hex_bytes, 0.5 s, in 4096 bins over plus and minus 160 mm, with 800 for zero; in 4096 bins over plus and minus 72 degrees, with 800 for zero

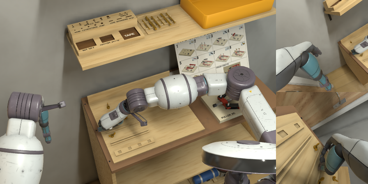R -161 1183 912, -17 90 40, -92 0 -40, 2, tips 24 40 134, 27 72 136, 9 54 93. L -358 878 694, 0 100 0, 40 0 -92, 119, tips 22 14 152, 30 -130 154, 6 -130 154. Base. Camera 1195, -1 72 69, 100 2 0

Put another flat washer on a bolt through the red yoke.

7E980377D800800800FFF80080C7F57FE7FA7EB8008017B3800800800800800800000800800800800800800800800800800800800
